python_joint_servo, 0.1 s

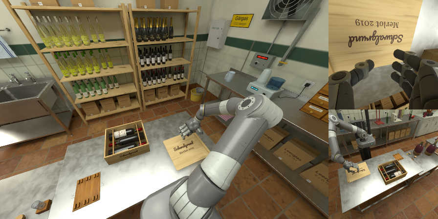R joints 78 48 43 105 -29 57 -135, 469 -281 130, 11 37 -92, 2 93 37, 41, tips 0 -34 176, 30 31 178, 0 31 178, -30 31 178. Torso joints 862. Base. Camera 18 121 892, 70 -31 -64, -41 -91 0
arm.servo_j([1.368, 0.831, 0.754, 1.827, -0.506, 0.995, -2.364])
arm.gripper.move(0.041)
arm.move_thumb(0.000, -0.034, 0.176)
arm.move_index(0.030, 0.031, 0.178)
arm.move_middle(0.000, 0.031, 0.178)
arm.move_ring(-0.030, 0.031, 0.178)
torso.move(0.862)
base.move(0.000, 0.000, 0.000)

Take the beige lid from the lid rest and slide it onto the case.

arm.servo_j([1.393, 0.923, 0.698, 1.659, -0.579, 1.178, -2.528])
arm.move_thumb(0.000, -0.033, 0.176)
arm.move_index(0.030, 0.032, 0.178)
